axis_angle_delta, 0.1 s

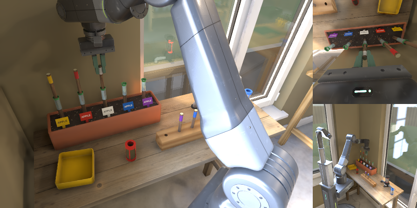R 668 -39 276, 0 0 -100, 40 92 0, 12. Base. Camera 64 338 684, 51 -59 -63, -73 -68 4

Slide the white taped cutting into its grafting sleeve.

position: 0.0 0.0 0.0; rotation: -0.68 0.05 0.73 0.1; gripper: 3.0
base: 0.0 0.0 0.0
